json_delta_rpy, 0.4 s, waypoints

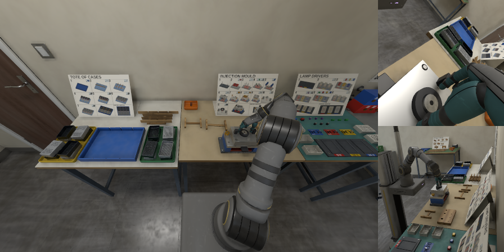R 463 -150 146, 3 1 -100, -2 100 1, 39, tips 14 5 107, 13 77 107, 5 37 63. Base. Head 0 48. Camera 20 158 675, 67 0 -74, 0 -100 0

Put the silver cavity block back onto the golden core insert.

{"arm": {"position": {"x": -0.4, "y": 1.0, "z": -6.2}, "grip": 1.00, "thumb": {"thumb_x": -0.4, "thumb_y": -39.9, "thumb_z": -18.0}, "index": {"index_x": -0.5, "index_y": 40.3, "index_z": -23.6}, "middle": {"middle_x": 0.0, "middle_y": -0.8, "middle_z": -0.5}}, "base": {"forward": -0.1, "left": 0.2, "turn_left": 0.0}, "head": {"pan": 0.1, "tilt": 0.1}}
